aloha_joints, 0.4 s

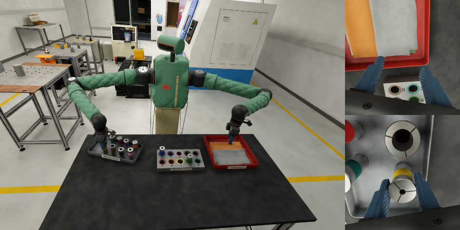R joints 72 76 -80 118 83 -86 -47, 631 -458 922, -1 0 -100, 100 -2 -1, 37. L joints 86 66 -79 115 91 -97 -56, 687 366 1058, 0 0 -100, 97 -26 0, 56. Torso joints 671. Base. Camera 1454 -87 1747, -83 8 -56, 4 100 7
[1.499, 1.144, -1.384, 2.011, 1.586, -1.685, -0.971, 0.51, 1.260, 1.332, -1.393, 2.061, 1.444, -1.496, -0.821, 0.33, 0.671, 0.000, 0.000, 0.000]

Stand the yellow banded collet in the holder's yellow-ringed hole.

[1.499, 1.144, -1.384, 2.012, 1.585, -1.686, -0.971, 0.51, 1.277, 1.337, -1.374, 2.068, 1.464, -1.523, -0.820, 0.24, 0.671, 0.000, 0.000, 0.000]
